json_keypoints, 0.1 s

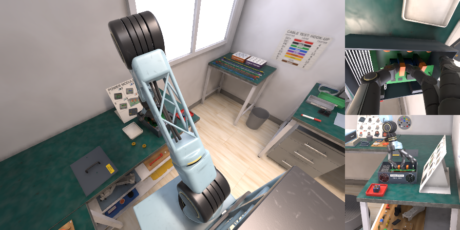R 682 -100 79, 26 -16 -95, 93 29 21, 8, tips 0 -18 176, 30 100 175, 0 13 180, -30 125 157. Camera 7 160 861, 57 -38 -73, -55 -84 0
{"arm": {"points": [650.4, -80.4, 192.9, 669.0, -103.7, 75.8, 694.8, -95.7, 81.6], "thumb": [0.0, -18.0, 176.4], "index": [30.3, 100.1, 174.9], "middle": [0.0, 12.9, 179.9], "ring": [-30.3, 124.6, 157.1]}}

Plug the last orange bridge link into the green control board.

{"arm": {"points": [645.5, -76.0, 188.2, 667.1, -103.2, 72.4, 694.2, -94.6, 79.1], "thumb": [0.0, -25.6, 178.3], "index": [30.3, 100.6, 174.6], "middle": [0.0, 7.5, 177.2], "ring": [-30.3, 124.5, 157.1]}}
